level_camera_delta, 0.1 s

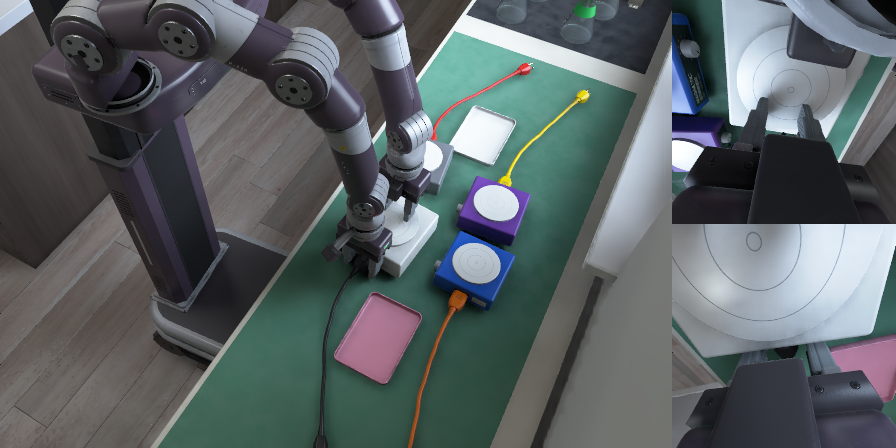R 52 1066 651, -1 100 -1, 82 1 -57, 48. L 125 1011 747, 0 100 0, -82 0 58, 40. Base. Camera 1083, 0 82 57, 100 0 0

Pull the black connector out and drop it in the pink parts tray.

R501500500500499500460 L499509501501500501501 B500500500
